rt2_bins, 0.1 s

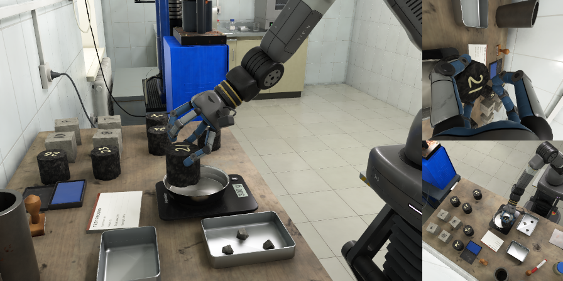R 522 -145 180, 80 3 -60, 46 -68 57, 49, tips 0 -54 123, 8 0 114, 0 8 114, -55 0 123. Camera 585 565 475, -18 -91 -38, -98 19 0

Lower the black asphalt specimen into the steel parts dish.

0 121 118 124 129 128 125 186 128 128 128 128 128 128 128 128 128 128 128 128
